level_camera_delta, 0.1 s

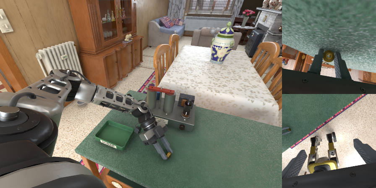R 348 44 28, 0 100 0, 70 0 -71, 110. L 104 504 304, 52 64 -56, 73 0 69, 26. Base. Head 45 35. Camera 1301, 0 57 82, 100 0 0

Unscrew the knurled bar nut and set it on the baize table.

L500500500500500500520 B500500500
